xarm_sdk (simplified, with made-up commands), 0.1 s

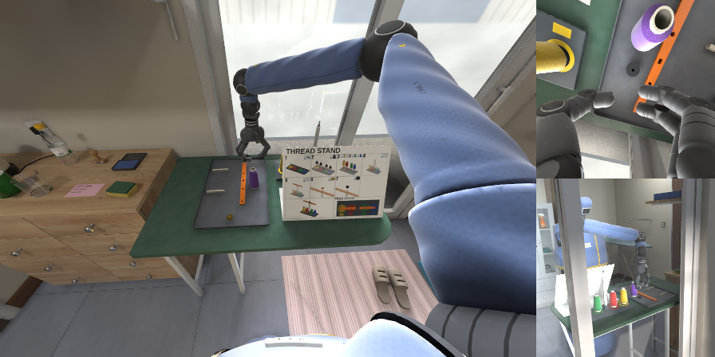R 872 -93 101, -1 0 -100, -13 99 0, 34, tips 0 -29 159, 15 28 160, -15 28 160. Base. Camera 140 -20 637, 72 -14 -68, -19 -98 0
arm.set_servo_cartesian([872.4, -92.8, 100.5, -180.0, -0.6, -172.5])
arm.set_gripper_position(190)
arm.move_thumb(0.0, -28.9, 158.8)
arm.move_index(15.2, 27.6, 160.4)
arm.move_middle(-15.2, 27.6, 160.1)
base.move(0.0, 0.0, 0.0)

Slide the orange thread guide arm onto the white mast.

arm.set_servo_cartesian([879.0, -56.7, 65.9, -180.4, 0.0, -181.2])
arm.set_gripper_position(189)
arm.move_index(15.2, 27.8, 160.3)
arm.move_middle(-15.2, 27.3, 160.6)
